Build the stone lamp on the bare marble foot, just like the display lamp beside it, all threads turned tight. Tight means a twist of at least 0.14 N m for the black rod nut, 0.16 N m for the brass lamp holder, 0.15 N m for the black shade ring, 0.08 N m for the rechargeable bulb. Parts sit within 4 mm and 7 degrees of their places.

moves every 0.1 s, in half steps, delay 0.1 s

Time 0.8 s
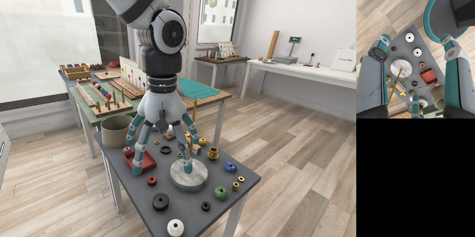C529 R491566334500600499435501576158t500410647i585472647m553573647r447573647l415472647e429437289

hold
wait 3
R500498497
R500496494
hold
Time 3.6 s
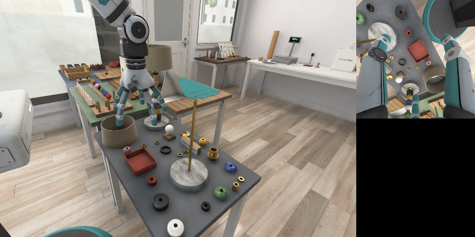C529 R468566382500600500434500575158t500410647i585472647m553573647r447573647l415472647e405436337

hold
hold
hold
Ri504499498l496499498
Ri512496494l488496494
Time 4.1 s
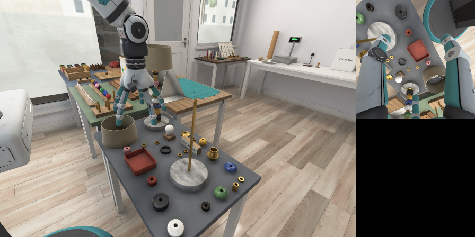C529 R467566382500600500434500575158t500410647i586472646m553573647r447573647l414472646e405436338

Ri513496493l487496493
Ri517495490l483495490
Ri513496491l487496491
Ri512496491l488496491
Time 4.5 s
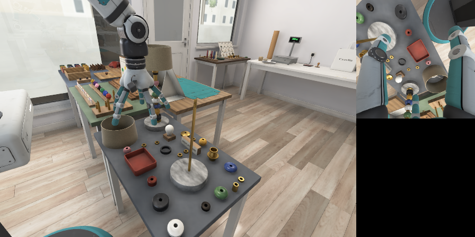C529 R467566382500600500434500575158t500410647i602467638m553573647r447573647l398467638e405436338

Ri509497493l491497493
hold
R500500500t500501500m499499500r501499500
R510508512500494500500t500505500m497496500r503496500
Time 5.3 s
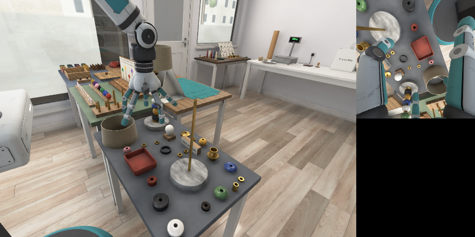C529 R474571391500600500425500566143t500420647i611464631m547564647r453564647l389464631e412439343

R559546577501468499500t500506500m494492500r506492500
R561548578501470499500t500505500m494491500r506491500
R561546578501470499500t500506500m494491500r506491500
R562546580501470499500t500507500m494491500r506491500
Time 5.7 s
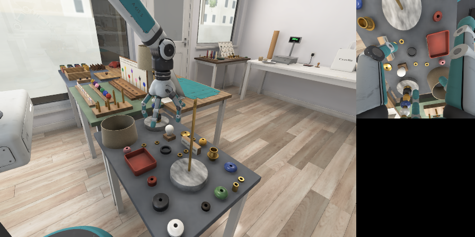C529 R487581408499600499412500547121t500429647i611464631m539554647r461554647l389464631e427450357

R564546578503470500500t500508500m494491500r506491500
R564546578503470500500t500508500m493491500r507491500
R562546577501470499500t500508500m493491500r507491500
R559550577501468499500t500508500m493491500r507491500
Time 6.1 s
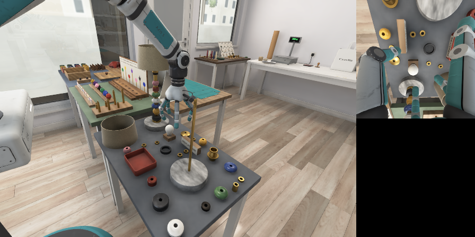C529 R501592426499600499403499526097t500439647i611464631m532544647r468544647l389464631e438467370

R555554576503466497500t500508499m493490495r507490495
R542562566503462497500t500509499m493490491r507490491
R526564554501460499500t500509500m498497497r502496497
R513554536503466500500t500510498m498498496r502498496
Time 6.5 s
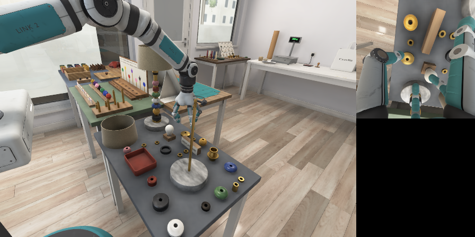C529 R512605442500600499400500499069t500449646i611464631m523531641r477531641l389464631e446489380

R505536521503476500500t500511494m499498497r501499497
R502516510501488499500t500506497m499498499r501498499
R500504503501496499500t500511499i499500500m494492495r506492495l501500500
Rt500501498i501499498m500500499r500500499l499499498
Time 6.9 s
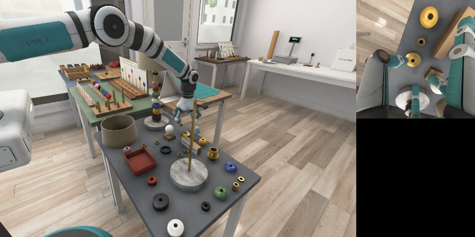C529 R513613446500600499401500484059t500461642i611464631m522530639r478530639l389464631e448501384

Rt500503498i502499498m500499500r501499500l498499498
Rt500508495i501500499m497496498r503496498l499500499
Rt500500497i503499498m501502501r499502501l497499498
R501508499500502500500i504499496l496499496
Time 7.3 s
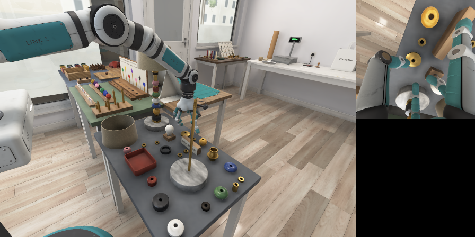C529 R513612446500600500401500484047t500469639i609465633m519525637r482525637l391465633e448501384

R506528503500504500500i504499496l496499496
R509548505500506500500
R506562505m501501500r499501500
R503558503
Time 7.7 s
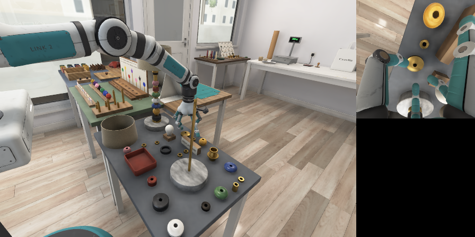C529 R514620448500600500401500487056t500464638i613464629m521529638r479529638l387464629e449508385

R501542499501502499500
R501526499
R500522497
R499516499
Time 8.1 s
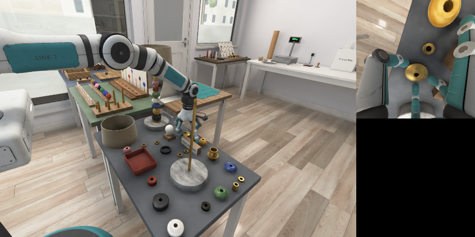C529 R515629448500600500401500488057t500464638i613463629m521530638r479530638l387463629e450517385

R499506499
hold
hold
hold
hold
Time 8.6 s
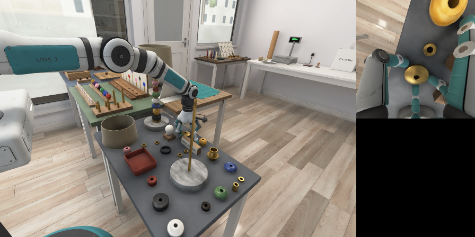C529 R515631448500600500401500488057t500464638i613463629m522530638r479530638l387463629e450520386

R500500497
R500502497
R498502496
hold
Rt500499500
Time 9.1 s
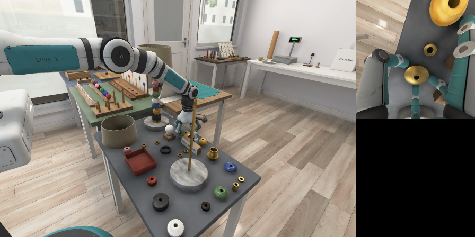C529 R515631448500600500401500488057t500464638i613463629m521529638r478530638l387463629e450520386

hold
Rt500501498m499499498r501498498
R500504497t500505495m497496495r503496495
R500504497
R500502497m497496497r503496497
R499500499t500501501m499500500r501500500
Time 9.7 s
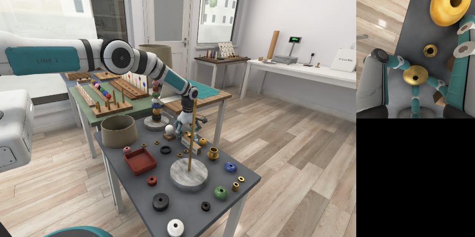C529 R515633448500600500401500488049t500468633i613463629m519526634r481526634l387463629e450521386

R499502499t500501502i498500502m498498499r502498499l502500502
R497504497t500505500i495502505m496495497r504495497l505502505
R497506497t500508498i494502505m495493496r505493496l506502505
R496508496i494502505l506502505
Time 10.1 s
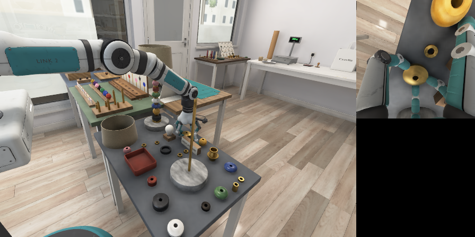C529 R515633448501600500401501488047t500468634i610464632m519525633r481525633l390464632e450521386

Rt500509495i494502505m494492496r506492496l506502505
Ri494502505l506502505
Rl506502504
R496506496i494502505m495493496l506502504
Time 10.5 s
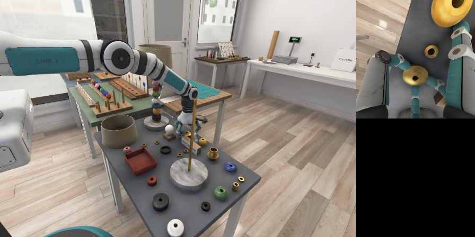C529 R515633448501600500401501488046t500469633i606465635m518525633r482525633l397467638e450522386

Rl505502503
Ri494502505l506502504
R496504496
R496492496
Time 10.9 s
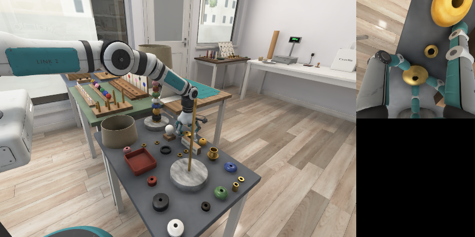C529 R515633448501600499401501488046t500468633i605466636m518525633r482524633l404469642e450522386

R496478496
R499454499
R501430496
R504406493
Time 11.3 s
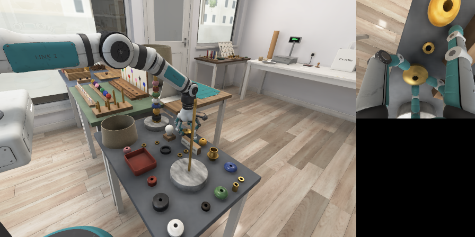C529 R515626448501600500401501488046t500468633i600467640m518525633r482525633l406470644e450517386

R507388490500502500500
R508378488
R509378487500502503500
R509378487500502503500
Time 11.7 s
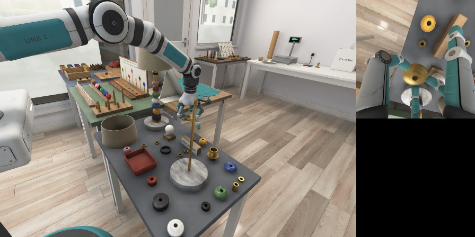C529 R517599446500600500401500489046t500468633i600467640m518525633r482525633l406470644e448495382

R509380487500502500500
R508378488500504500500
R508378486499508501500
R509380478499518501500
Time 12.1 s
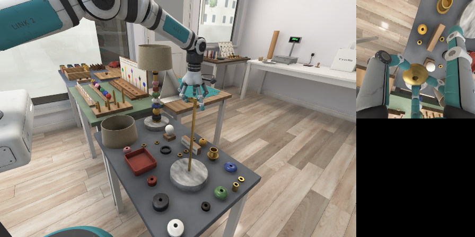C529 R518576444500600500400500491046t500468633i600467640m518525633r482524633l406470644e446485378

R507386471500530500500t500510494i499501501r505493496
R504400460500548500500
R501416452500564500500
R499436445500580500500
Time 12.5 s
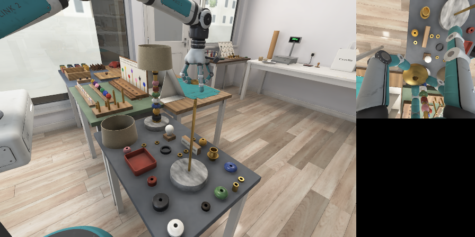C529 R520553437500600500402500520046t500469633i600468640m518525633r482525633l406470644e443475373

R498454441499590501500
R496472442499594501500
R496482442500594500500
R495486441500594500500
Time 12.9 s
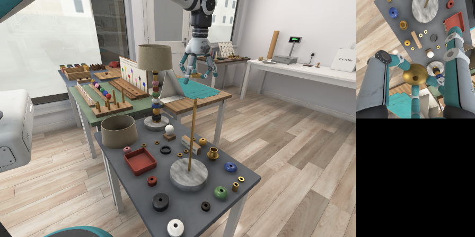C529 R519544424500600500444500583046t500469633i599468641m518525633r482525633l406470644e439462363

R494486442500594500500
R494486442500596500500
R494486442500596500500
R495486441500596500500
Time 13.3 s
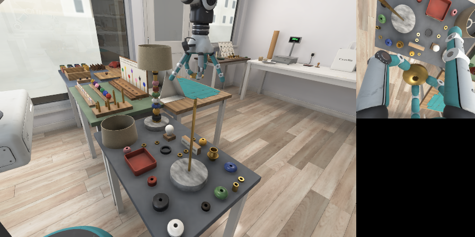C529 R518542413500600500504500600046t500469633i599468641m518525633r482525633l406470644e436457358

R495486441500596500500
R495486441501596501500
R494486442501596501500
R495486444499596501500
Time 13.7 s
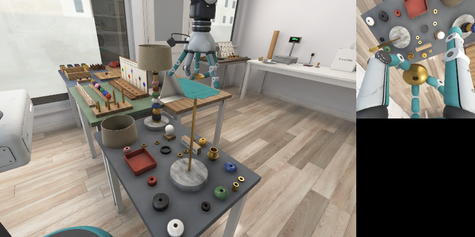C529 R517540401500600501569499572046t500469633i599468641m518525633r482525633l406470644e432451351

R495486444499596501500
R495486441500596500500
R494486442500596500500
R494486442500596500500
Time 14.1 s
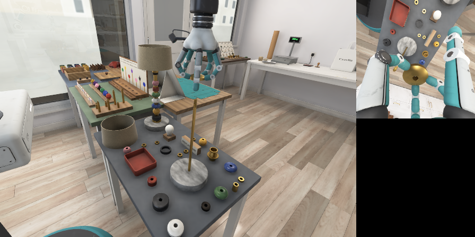C529 R516537387500600500600500498046t500469633i599468641m518525633r482525633l406470644e428446344

R495486444500596500500
R495486446499592501500
R494488451499582501500i500499499m496493497
R496492463500562500500
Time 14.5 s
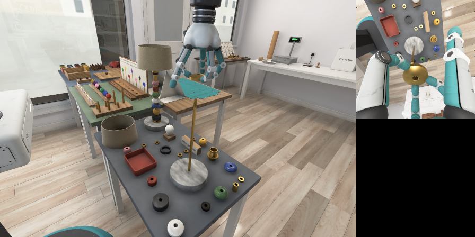C529 R515534377500600500581500441046t500469633i599468641m518525633r482525633l406470644e425444340

R496492475499542499500
R498496487499520499500
R498498496500506500500
hold
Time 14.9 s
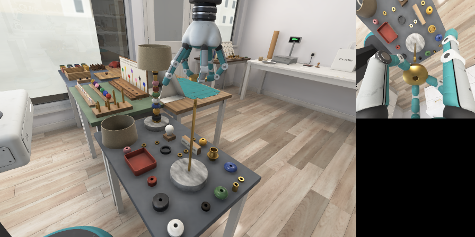C529 R515534373500600500562500422046t500469633i595469643m519525633r482525633l406470644e423443338

hold
R497518500
R496538499500498500500
R496552499
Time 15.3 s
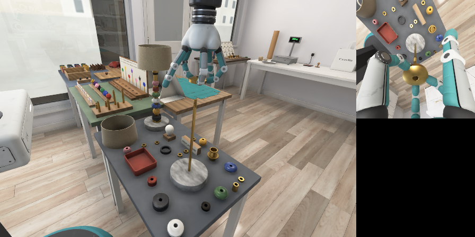C529 R515536373500600500562500422046t500469633i595469643m519525633r482525633l406470644e423443338

R496556499
R497544500
R497530500
R499520499
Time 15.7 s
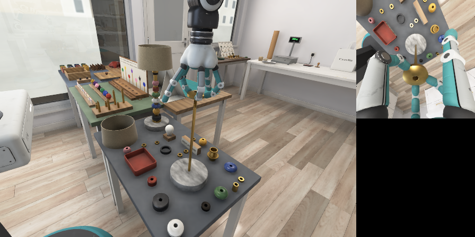C529 R514547373500600500563500422046t500469633i595469643m519525633r482525633l406470644e426444339

R499516499t500510494i505499497m495493496r504493497
hold
R499504499
hold
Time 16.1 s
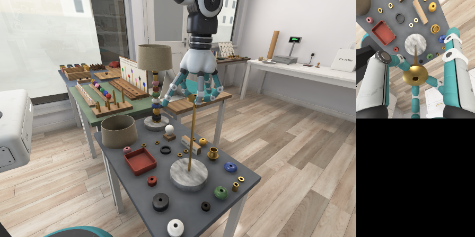C529 R514550373500600500563500422046t500469632i598468641m518525633r481525633l406470644e427445340

hold
R497510500
R497524500t500508496m496493497
R497528500t500507496m497493497r504493496
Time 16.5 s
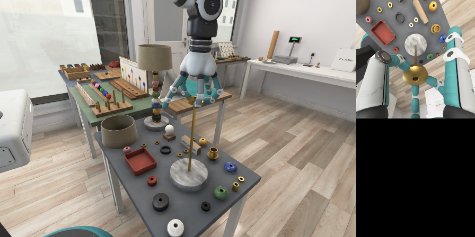C529 R514552373500600500563500422046t500469632i599468640m518525633r481525634l406470644e428445340

R497524500
R499514501
Rt500506497m497494497r504494497
hold
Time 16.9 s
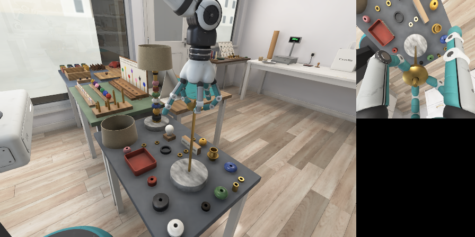C529 R514556373500600500563500422046t500470632i599468640m518526634r481525633l406470644e430447341

hold
Rm501502499l499500499
hold
Rm502502499l506502503
Rt500504498m504503502
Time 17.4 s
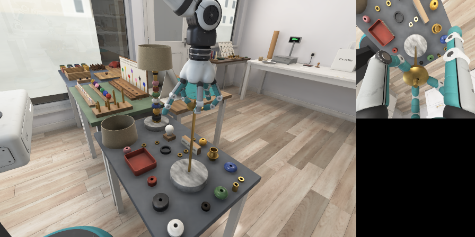C529 R514556373500600500563500422048t500471631i599468640m519528633r480527633l406470643e430447341

Rm505503502l506502503
Rm504504502l506502503
Rm503504502l506502503
Rt500503499m503505502l506502503
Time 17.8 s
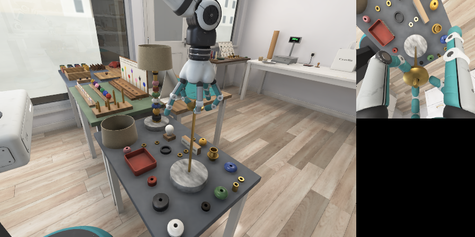C529 R514556373500600500563500422052t500471631i599468640m524532635r480527634l414472647e430447341

Rm503505501l506502502
hold
hold
hold
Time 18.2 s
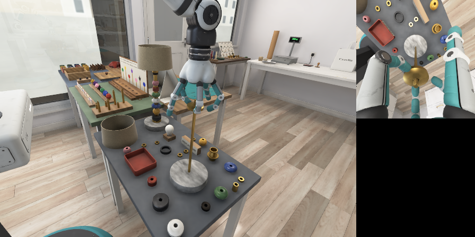C529 R514556373500600500563500422056t500471631i599468640m527537636r480527634l421475650e430447341

hold
R497502500504500493500
R497506500505500486500
R497506500506500481500
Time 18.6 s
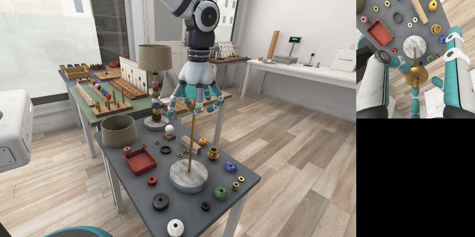C529 R514558373503600501563499422056t500471632i599468640m527537636r480527634l421475650e429446340

R499506501508500480500
R500504500509500478500
R499504499510500477500
R497504500510498477500
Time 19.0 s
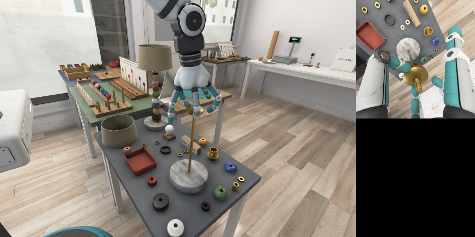C529 R514559373518598507562494422056t500471632i599468640m527537636r480527634l421475650e424443338

R497506500509500478500
R499508501508500477500
R499510501508500477500
R499510501509500478500
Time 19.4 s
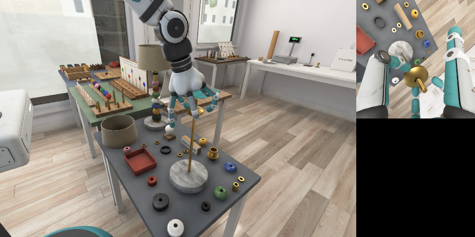C529 R514560373536592513561488421056t500472631i599468640m527537636r480527634l421475650e417440336

R499508501509500478500
R497510500509500478500
R499510501509500478500
R501506501506500481500m503505501l507502502
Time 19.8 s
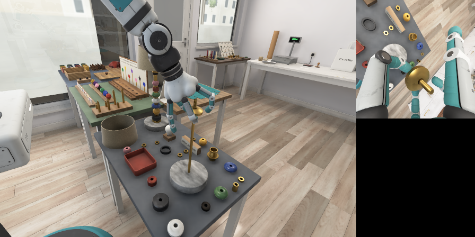C529 R514562373548586518559484421052t500473630i599468640m527537636r482523632l421475650e415439335

R499502499504500487500
R497500497504500493500m503505501l507502502
Rm503505501l507502502
Rm503504501l507502501
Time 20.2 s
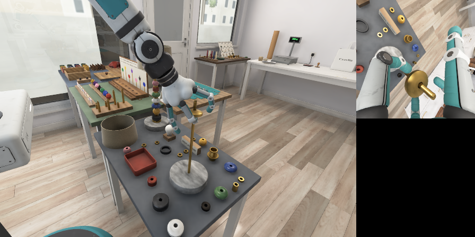C529 R515563373555581521557482420053t500474630i599468640m530542638r484520631l428477652e414439335

Rm503504501l507502501
Rl507502501
R500500497m502502501l507502501
Rm502502501l507502501
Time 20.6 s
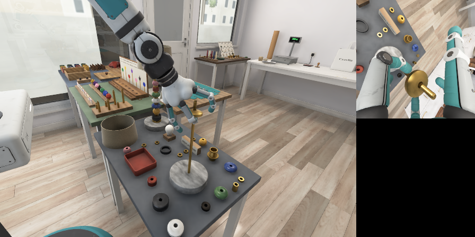C529 R515563373555581521557482420056t500474630i599468640m533546639r484520631l436479653e414439335

Rl507502501
Rm501502501l507502500
Rl507502500
Rl519506499
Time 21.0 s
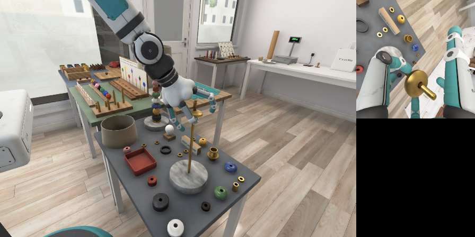C529 R515563373555581521557482420058t500474630i599468640m535549640r484520631l444482654e415439335

R498514496l518506498
R500538497l515505498
R499560499l510503497
R499570499l507503497
